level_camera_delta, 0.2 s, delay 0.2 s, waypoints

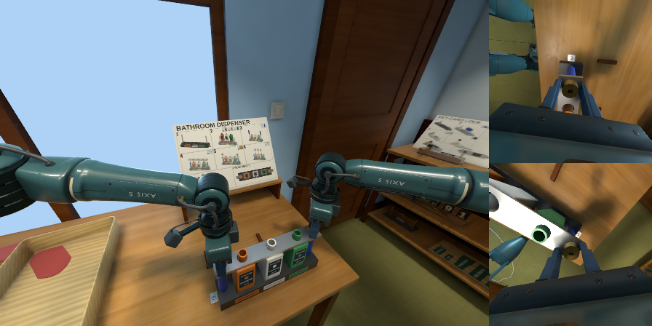R 207 397 345, 0 100 1, 39 -1 92, 36. L -59 398 244, 0 100 -1, -22 1 97, 36. Base. Camera 546, 0 46 89, 100 0 0

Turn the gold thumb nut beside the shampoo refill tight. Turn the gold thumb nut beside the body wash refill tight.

R500500500499398499500 L500500500499403500500 B500500500
